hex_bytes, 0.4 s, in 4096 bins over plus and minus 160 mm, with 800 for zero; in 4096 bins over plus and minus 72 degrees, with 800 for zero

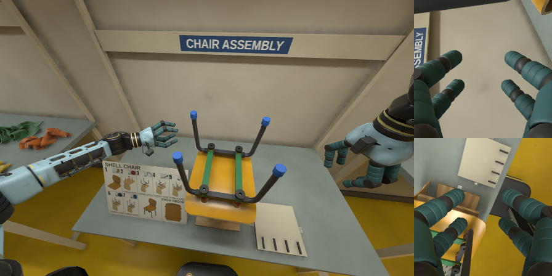R 337 291 186, 7 100 2, 22 0 -98, 37, tips 19 -27 131, 19 27 131, -19 26 131, -19 -27 131. L -148 408 452, 89 15 43, -17 99 1, 44, tips 18 30 131, 19 -30 131, -19 -30 131, -19 30 131. Base. Camera 1502, 0 70 72, 100 0 0

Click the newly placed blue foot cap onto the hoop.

800800800800800800AB18008008008008008008008008008008008008068107FA8008008009C6800800800800800800800800800800800800800800800
